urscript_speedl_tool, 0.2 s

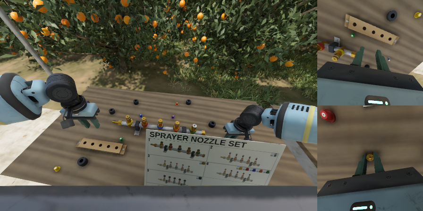R 392 555 278, 0 100 0, -100 0 0, 20. L -298 405 266, 0 100 1, -100 0 1, 34. Base. Camera 570, 0 72 69, 100 0 0

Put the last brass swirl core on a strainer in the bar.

speedl(in_tool([-0.001, 0.000, -0.034, 0.00, 0.00, 0.00]), a=5) # right
rq_move(255) # right
speedl(in_tool([0.000, 0.000, 0.000, 0.00, 0.00, 0.00]), a=5) # left
rq_move(177) # left
set_base([0.000, 0.000, 0.00])
